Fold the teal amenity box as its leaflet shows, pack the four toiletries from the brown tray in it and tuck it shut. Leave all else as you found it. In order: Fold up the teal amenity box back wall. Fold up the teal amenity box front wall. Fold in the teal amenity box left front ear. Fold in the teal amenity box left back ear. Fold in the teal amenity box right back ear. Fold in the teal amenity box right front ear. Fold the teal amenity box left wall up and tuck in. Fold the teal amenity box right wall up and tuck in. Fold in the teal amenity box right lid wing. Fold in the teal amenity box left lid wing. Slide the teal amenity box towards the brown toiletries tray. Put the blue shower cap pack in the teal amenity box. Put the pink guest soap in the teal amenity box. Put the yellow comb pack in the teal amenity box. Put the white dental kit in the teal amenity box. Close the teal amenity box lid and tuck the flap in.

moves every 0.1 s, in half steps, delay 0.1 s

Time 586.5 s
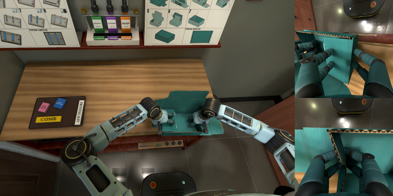C562 R581711327500600500400500494000t518493628i519506628m481507628r481494628e647657289 L535698323542591502409542494041t518528630i519472630m481471631r481527630e454637273

Ri498475484m498473481r498526482 L506518500498500533500t500487497i500514496m500515496r500480494e537490540
Ri498476484m498473481r498526482 L508520500498500533500t500495500i500502501m500503500r500490498
Rt501513494i498476484m498473481r498526482 L508526498498500532500t500501501i500499501m500499501r500500501
Ri498475484m498473481r498526482 L508532498497500530500t500506503i500493504m500494503r500505503
Ri498475484m498473481r498526482 L506534498497500528500t500501501i500501501m500502501r500498501
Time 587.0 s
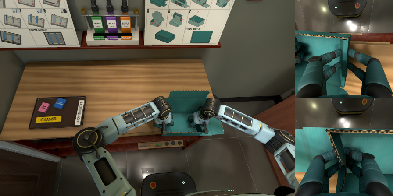C562 R581711327500600500400500494000t519492628i519506628m481507628r481494628e647657289 L534702323517598501402517494013t518517628i519488627m481487627r481515628e462635280

Ri498475484m498473481r498526482 L502526499498500525500t500493499i500511497m500512497r500487496
Ri498475484m498473481r498526482 L498518499500500516500t500482493i500527486m500528486r500472486
Ri498475484m498473481r498526482 L495518497499500511500t500473486i500538474m500539474r500460474
Ri498475484m498473481r498526482 L491518498r500460473
Ri498475484m498473481r498526482 L489518497499500504500r500461474
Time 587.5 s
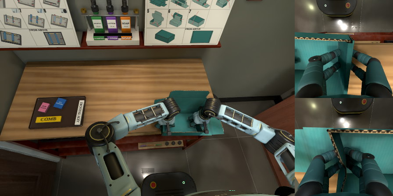C562 R581711327500600500400500494000t519493628i519506628m481507628r481494628e647657289 L534705323502600501400502494014t518518629i519488628m481486628r481516629e469635285

Ri498475484m498473481r498526482 L491514498t500477488i500530480m500531479r500464475
Rt500516491i500475483m500475484r500525484 L491510498t500481490i500526482m500528481r500468477
hold
hold
L491514498499500502500t500483492i500525484m500526483r500470481
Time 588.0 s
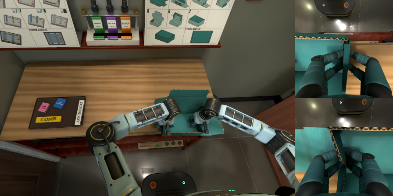C562 R581711327500600500400500494000t518493628i519506628m481507628r481494628e647657289 L533706323500600501400500494002t518512627i519494625m481493626r481511627e469635285

L491516498498500507500t500487495i500520489m500521488r500476486
L491522498497500513500t500490496i500517491m500518490r500480489
L493526498498500515500t500492497i500514493m500515492r500483491
Lt500494498i500512494m500513494r500485493
L491526498t500495499i500510496m500511496r500486494
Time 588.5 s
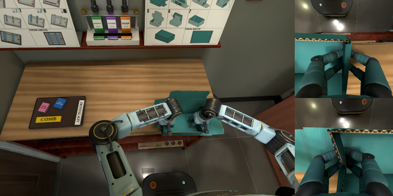C562 R581711327500600500400500494000t518493628i519506628m481507628r481494628e647657289 L533706323493600500400493494004t518513627i519493626m481492626r481511628e472635287

L491526498499500502500t500495499i500509497m500510497r500487495
Lt500496499i500508498m500509497r500488495
Li500507498m500509497r500489496
Rt501518490i500471479m500470479r500530479 L491516498t500497500i500506498m500508498r500491497
Rt501522486i500466473m500466473r500534473 L496506499t500498500i500505499m500506499r500492498
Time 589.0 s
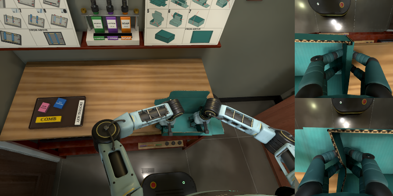C562 R581711327500600500400500494000t518493628i519506628m481507628r481494628e647657289 L533708323491600500401491494005t518513628i519492626m481491627r481511628e473636287

Ri500466472m500465472r500534472 L501496498t500499500i500503499m500504499r500495498
L501496498t500500499i500501499m500502499r500498499
L501496498t500501499i500500499m500500499r500501499
Lt500502500i500497500m500497500r500503500
Lt500502500
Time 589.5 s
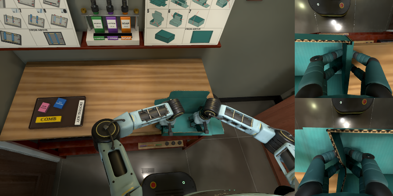C562 R581711327500600500400500494000t518493628i519505628m481506628r481494628e647657289 L533707323491600500401491494008t518515628i519491627m481490627r481513628e473635287

Lt500502500m500498500
L500500500i500496501m500497500r500502500
Lt500503502i500492503m500494502r500505502
L501496502499500498500t500506502i500489503m500490502r500508502
R499504498 L498476509499504490500t500506502i500490503m500491503r500508502
R499500498t501517490i500472480m500472480r500528480 L496450516502508483500t500503502i500495502m500495502r500504502
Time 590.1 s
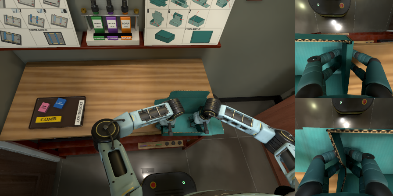C562 R581711327500600500400500494000t518493628i519505628m481506628r481494628e647657288 L533707323491600499401491494021t518520629i519483629m481483629r481519629e473635287

R499498496t500506497i500490495m500490495r500510495 L497422513502508485500i500498501e471464491
R499496498t500499500i500501500m500501500r500499500 L503406505m500499501
R503480497t500497500i500503500m500503500r500497500 L527420501
R508460498t500496500i500504500m500504500r500495500 L552450501
R510440499t501488501i500514501m500512501r500487501 L575494503498500501500
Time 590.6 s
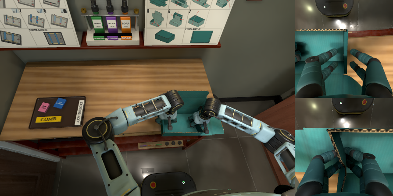C562 R581710327500600500400500494001t518491628i519508629m481509629r481491629e647657289 L534691325500600501400500498029t518523631i519477631m481477631r481523631e469629287

R512430499501500502500t501491502i500510502m500509502r500490502 L583532503
R517418495507502511500 L568568501
R525414493512504524500i500503501m500503501 L547592498
R537424501520502538500t500500501 L522596496e532540502
R546442511525498549500t500500501 L510586497
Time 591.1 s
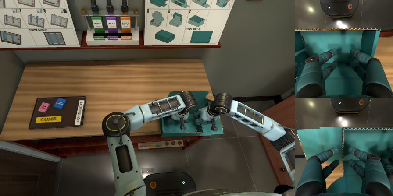C562 R584694327494600504400494495022t519480630i519518631m481519631r481481630e654652288 L549699326499600499400499498029t518523631i519477631m481477631r481523631e482633292

R554462525529492555500 L501564498
R558476541531490554500 L499544498
R553478561522494538500 L498524499
R543480571513498519500
R526486561 Lt501500500i500499500
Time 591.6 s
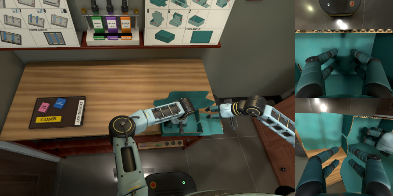C562 R595685333458588522409460486023t519480631i519520631m481520631r481480631e674647272 L551711326499600500400499498029t518523631i519477631m481477631r481523631e485638292

R514494538
R515502502
R524510473499500502500 Lt500501500i500499501
R547520434490500519500
R568530402481500540500
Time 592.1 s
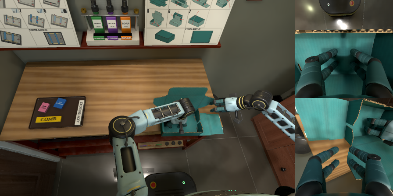C562 R600683339455586523411457485023t519480631i519520631m481520631r481480631e676646270 L551711326500600500400500498029t519523631i519477631m481477631r481523631e485638292

R582544386473498556500
R590556392469500564500 Lm500499501
R596574417470502566500
R600592439473504563500 Li500498501r500499500
R594610463483502548500
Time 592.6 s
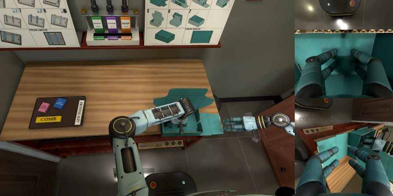C562 R617694317425565508434425496023t519480631i519520631m481520631r481480631e689628249 L551711326500600500400500498029t518523631i519478631m481478631r481524631e485638292

R581616479493502529500e480584503 Lm500498501
R550586487497500513500 Lt501501501
Li500497501
R503514497
hold
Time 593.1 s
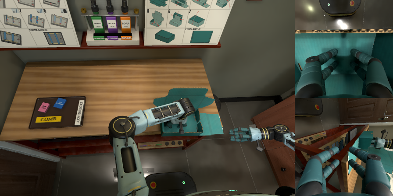C562 R632713311412546505454411503023t519480631i519520631m481520631r481480631e686640249 L551711326500600500400500498029t519523631i519478631m481478631r481524631e485638292

Lr500498501
R498504501
R496528501 Lt500501501m500497501
R492554502500498500500 Li500497501r500499500
R486564502
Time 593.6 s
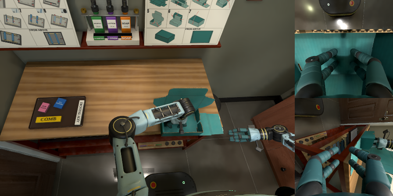C562 R632716312412547505453412503023t519480631i519520631m481520631r481480631e686642249 L551711326500600500400500498029t519522631i519477631m481477631r481523631e485638292

R480558501
R465536499
R454514497
R458488498 Lt500502500
R473468499
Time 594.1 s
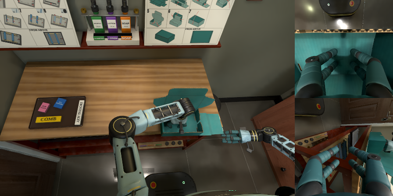C562 R625725311412546504454411502023t519480631i519520631m481520631r481480631e681651251 L551711326500600500400500498029t519522631i519477631m481477631r481523631e485638292

R488442501502500499500
R490422501504496499500t500497500i500503500m500503500r500497500 Lt500502501i500497502
R482410503512490497500m500504501 Li500496502
R472406505516480492500t500495500i500505501m500507501r500495501
R463412516521470484500m500507501
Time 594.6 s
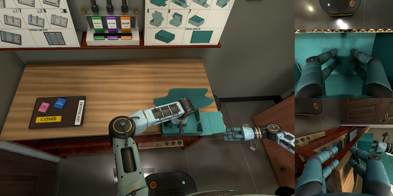C562 R622711312412548504452413497028t519478631i519522631m481521631r481478631e686642250 L551711326500600500400500498029t519523631i519478631m481477631r481523631e485638292

R453418527520462474500t500495500i500505500m500510500r500495500
R446424547514470465500m500509500
R440430563504484458500t500495500i500505500m500510500r500495500
R432438565495502456500t500497500i500504500m500508500 Li500495501m500496501
R426446556489514457500t500496500i500505500m500508500r500495500
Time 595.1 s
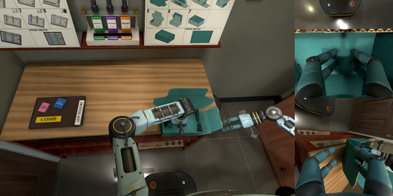C562 R610692322429570492433429479042t519471631i519529631m481532631r481471631e683640260 L551711326500600500400500498029t519523631i519478631m481477631r481523631e485638292

R421454537489524464500t500497500m500507500
R420464519492528469500t500496500i500505500m500507500r500495500
R429478504495524481500t500497500
R440488499497516490500 Lt499503500
R450500497499508496500m500502500
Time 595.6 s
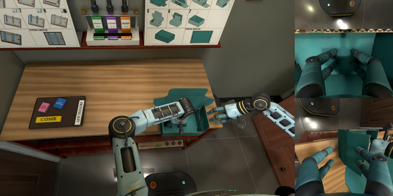C562 R594686326444583497417444496052t519466631i519534631m481538631r481466631e676644272 L551711326500600500400500498029t519523631i519477631m481477631r481523631e485638292

R452508498499502496500
R454516497501500496500m500501500 Lt500502501
R456524497501500496500m500499500 Li500495502
R464528497
R470530497
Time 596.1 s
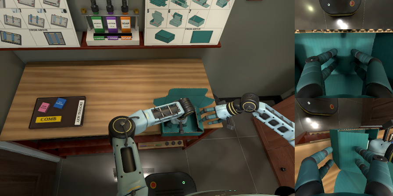C562 R585689326447585498416447497052t519466631i519534631m481537631r481466631e671647276 L551711326500600500400500498031t518524631i519477631m481477631r481523631e485638292

R479530499499500498500m500499500
R483530498500500494500t500499500m500498500
R489530499501500489500 Lt501501501
R492528500502500485500t500502500i500497500m500496500r500502500
R494524500501500479500t500507499i500490499m500491499r500510499 Lr500500501
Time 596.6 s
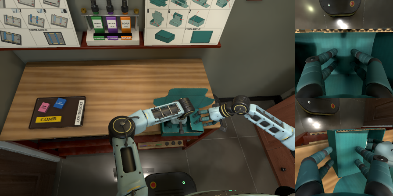C562 R582695326450587498413450497054t519465631i519536631m481536631r481466631e668650278 L551711326500600500400500498030t518523631i519477631m481477631r481523631e485638292

R496522499501500471500t500515497i500478495m500479496r500522495
R496518501502500467500t500524493i500464488m500465489r500535488 Li500495501
R496520501504500466500t500515496i500476493m500477494r500523493 Lm500497501
R492520500504500466500t500504500i500497500m500497500r500510498
R492522500502500467500t500499501i500504502m500505502r500503500 Lt501501500
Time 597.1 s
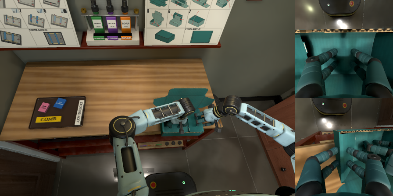C562 R582700326471596499405471496016t519481628i519513626m481513627r481482628e662651283 L551710326499600500400499498030t519524632i519477631m481477631r481523631e485638292

R492528500500500469500i500502500m500502500r500500501
R494534500501498471500t500499501i500501502m500501502r500500501
R498530499501498473500t500509498i500485496m500485496r500516495
R499526498500500475500t500520493i500471487m500471487r500532485 Lt500501500r500501500
R502520499500500484500t500527486i500463476m500463476r500541474
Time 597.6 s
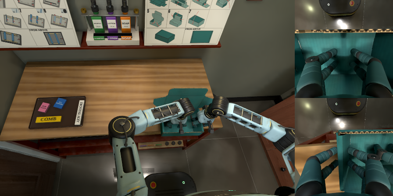C562 R582705326495600500400495496015t519482629i519513628m481513628r481482629e652651290 L551711326500600500400500498031t519523631i519477631m481476631r481522631e485638292

R502522499499500488500t500526487
R506522498i500467478r500539475
R508522500m500468478
R510520499 Lm500498501r500502500
R512520499
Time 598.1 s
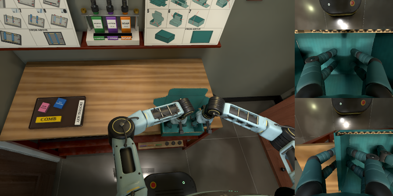C562 R582705326500600501400500496013t519482629i519511627m481511627r481482629e650651291 L550711326501600500400501498031t519523631i519476631m481476631r481522631e485638292

Lt499501501
hold
L499516498m500499501r500502501
Li500497501m500500501
hold
R510520499500500500500
R512518499500500506500 Li500498501m500501501
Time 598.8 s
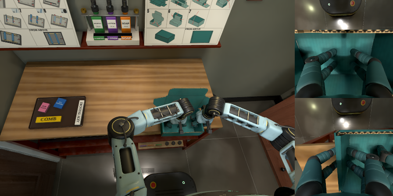C562 R582705326499600501400499496013t519483629i519511627m481511627r481483629e651651291 L550711326501600500400501497031t519522631i519476631m481475631r481523631e485638292

R510514499497500513500
R506506500497500519500t500521489i500472481m500472481r500535476
R508502500497500521500 Lr500499500
R508502500
Ri500470478m500470478r500534477 Lm500500501
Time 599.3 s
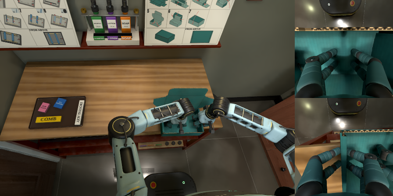C562 R584705326490600500401490496002t519488627i519506626m481506626r481488627e655651288 L551710326500600500400500497031t519524631i519477631m481477632r481525631e485638292

R504508499500500494500i500469477m500468477 Lm500501500r500498500
R502512499500500485500 Lm500500499
R502512499500500485500 Lm500500499
Lr500498500
hold
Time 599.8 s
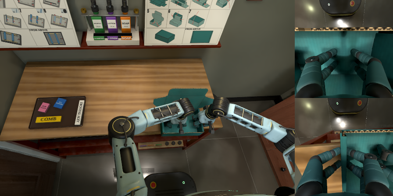C562 R584705326494600501400494496003t519488627i519507626m481507626r481488628e654651289 L551711326500600500400500497031t519523631i519476631m481477631r481524631e485638292

Lr500498500
Li500498501
R504514501498500499500t500518491i500471479m500471479r500532479 Lr500497500
R504518499497500490500t500514494i500476485m500476485r500526485
R502522499499500482500t500511496i500480489m500480489r500522489 Li500499501
R502528499500500477500t500510496i500484492m500484492r500520490 Lt500501500
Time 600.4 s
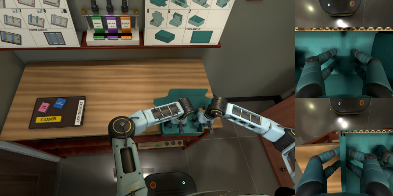C562 R583705326498600501400498496003t519488627i519507626m481507626r481488628e653651289 L550711326500600500400500497031t518523631i519476631m481477631r481524631e485638292

R502532499499500480500t500509497i500487494m500486494r500518492
Rt500508498i500489496m500488496r500516493
R504530501498500494500t500507498i500490497m500490497r500515494
Rt500507498i500491497m500491497
Rt500506498r500514495 Li500500501
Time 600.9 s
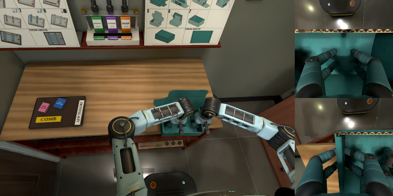C562 R583707326509600501400509496004t519487628i519507626m481507627r481487628e647651292 L550711326500600500400500497031t518523631i519476631m481477631r481524631e485638292

R504520499i500491497m500491496r500513495
R504518499t500505498i500492497m500492497r500512495
R502510499t500504499i500494498m500493498r500511496 Lr500496499
R499500498t500503499i500495498m500495498r500508497 Li500501500
R499498498t500501499i500498499m500498499r500503499
Rt500499500i500501500m500501500r500499500 Lr500497500
Rt500497500i500503500m500503500r500497500 Lt500500501m500500501
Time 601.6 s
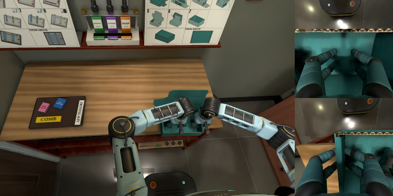C562 R583707326509600501400509496006t519486628i519508627m481508627r481487629e647651292 L551711326500600500400500497031t519524631i519477631m481477631r481523631e485638292

Rt500497500i500503500m500503500r500497500 Lt500498500i500504500m500503500r500496500
Lt500493499i500510498m500510498r500490498
Rt500499500 Lt500490497i500515496m500514496r500486496
Rt500498501i500506502m500506502r500497501 Lt500491498i500512497m500510497r500491497
R500496500t500492502i500513503m500513503r500491502 Lt500495499i500504499m500502499r500499499
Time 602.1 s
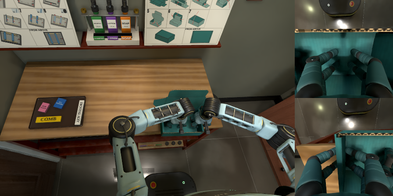C562 R583707326509600501400509496012t519483628i519511627m481511627r481483629e647651292 L550711326499600499400499498024t519522630i519483630m481484629r481515629e485638292

R503476497499500511500t500484502i500521503m500521503r500483502 Lt500500501i500496501m500496501r500505501
R509450494499500519500t500485501i500518502m500518502 Lt500503502i500494502m500494502r500507502
R512422489501496518500i500513501 Li500493502m500493502r500507502
R512406484502490516500t500496501m500506501 Lt500503502i500493502m500494502
R521418486504470524500 Lt500503502m500494502r500505502
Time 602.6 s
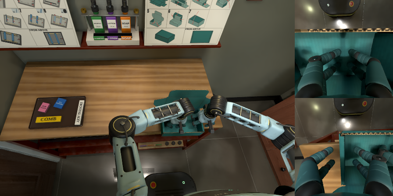C562 R584699325501600501400501496049t519466630i519532631m481532631r481467631e652649291 L550711326499600499400499498016t519518629i519486629m481485629r481515629e485638292

R537444490507450535500m500502500r500498500
R557466496512436545500m500501500r500499500 Li500495502m500495502r500505502
R570476500513432548500 Lt500504501
R574478506517432549500
R567476512521434548500
